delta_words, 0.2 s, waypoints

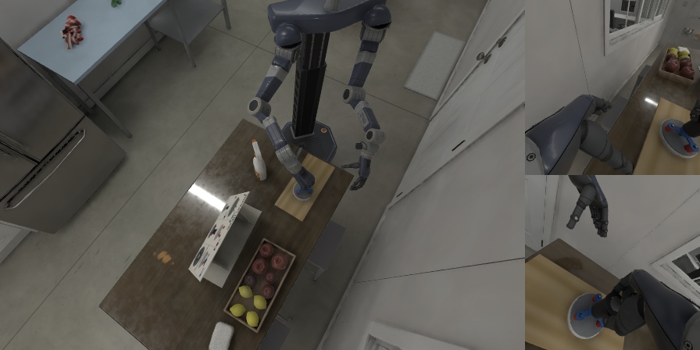R 136 1291 506, -1 100 0, 81 0 -59, 17, tips 13 23 124, 16 67 125, 6 43 72, -10 40 63, -21 39 57. L 346 1291 529, -61 79 -8, -30 -14 94, 96, tips 15 12 123, 21 -106 124, 4 -106 125, -13 -107 122, -28 -104 102. Base. Camera 1425, -5 92 39, 100 6 0

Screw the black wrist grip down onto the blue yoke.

R left 1 down 7 away 1 cw 23 close 15t505535488i504468486m500500497r500500498l501501498 L near 1t500500500i500500500m500500500r500500500 B500500500
